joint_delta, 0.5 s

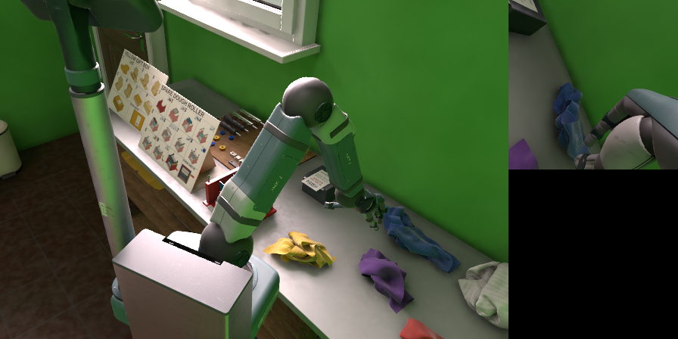R joints 29 27 129 -25 -27, 512 -257 1025, 8 -36 -93, 98 -14 14, 4, tips 15 33 124, 15 61 126, 7 43 74. Torso joints 747. Base. Camera -478 -322 1890, 72 35 -59, 45 -89 2

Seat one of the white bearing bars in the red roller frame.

R394572363552433510t500493500i500507500m499500499 B500500500
